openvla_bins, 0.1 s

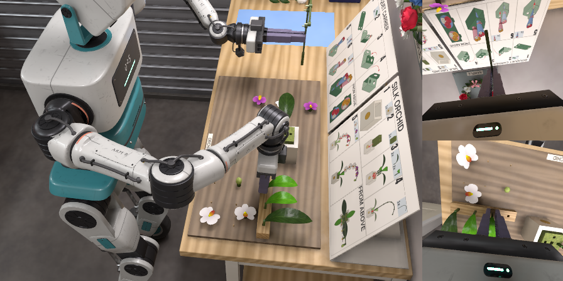R 142 123 1322, 0 65 76, 14 -75 65, 14. L 280 -320 1499, 99 8 -14, 15 -74 65, 4. Base. Camera 1149, -6 -66 -75

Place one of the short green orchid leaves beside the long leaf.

128 128 128 128 128 128 0 128 128 128 128 128 128 0 128 128 128
